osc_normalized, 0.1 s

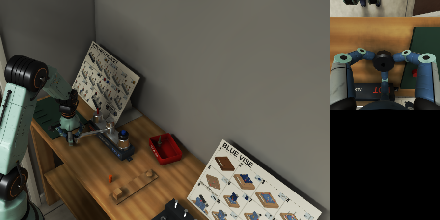R 339 193 12, 0 -1 -100, 53 85 -1, 40, tips 0 -32 134, 23 13 131, -23 13 132. Base. Camera -189 -810 1125, 59 50 -63, 71 -70 11

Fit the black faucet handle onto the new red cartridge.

[0.000, 0.000, 0.064, 0.000, 0.000, 0.000, 0.64, 0.000, 0.000, 0.000, 0.000, 0.000, 0.000, 0.000, 0.000, 0.000, 0.000, 0.000, 0.000]
